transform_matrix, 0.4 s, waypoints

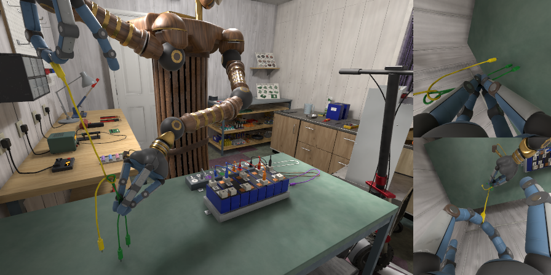R 411 -782 535, 0 0 -100, 99 17 0, 6, tips 0 -12 163, 116 0 177, 0 13 163, -115 0 177. L 408 -702 173, 20 -81 -56, -78 21 -59, 0, tips 0 7 182, 10 -3 184, -1 -13 183, -10 -2 184. Base. Camera 876 -892 529, -62 71 -33, 75 66 1
right matrix: -0.167 0.986 0.002 0.411 0.986 0.167 -0.002 -0.782 -0.003 0.002 -1.000 0.535; gripper: 0.006; thumb: 0.000 -0.012 0.163; index: 0.116 0.000 0.177; middle: 0.000 0.013 0.163; ring: -0.115 0.000 0.177
left matrix: -0.589 -0.782 0.204 0.408 -0.554 0.207 -0.806 -0.702 0.588 -0.588 -0.555 0.173; gripper: 0.000; thumb: 0.000 0.007 0.182; index: 0.010 -0.003 0.184; middle: -0.001 -0.013 0.183; ring: -0.010 -0.002 0.184
base: 0.000 0.000 0.000

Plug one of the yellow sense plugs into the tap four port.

right matrix: -0.167 0.986 0.003 0.411 0.986 0.167 -0.004 -0.782 -0.004 0.002 -1.000 0.536; gripper: 0.000; thumb: 0.000 -0.003 0.155; middle: 0.000 -0.003 0.151
left matrix: -0.588 -0.782 0.204 0.408 -0.555 0.207 -0.805 -0.702 0.588 -0.587 -0.556 0.173; thumb: 0.000 -0.017 0.169; index: -0.024 0.000 0.163; middle: 0.000 0.020 0.162; ring: 0.024 0.000 0.164
